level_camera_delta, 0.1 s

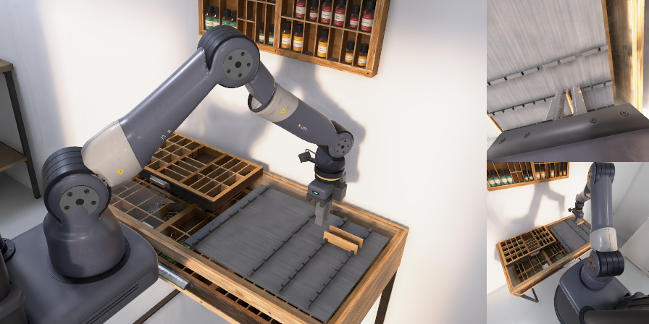R 215 715 941, 0 100 1, 60 0 80, 17. Base. Camera 780, 1 51 86, 100 -3 0

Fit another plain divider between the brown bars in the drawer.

R527503474500500500500 B500500500
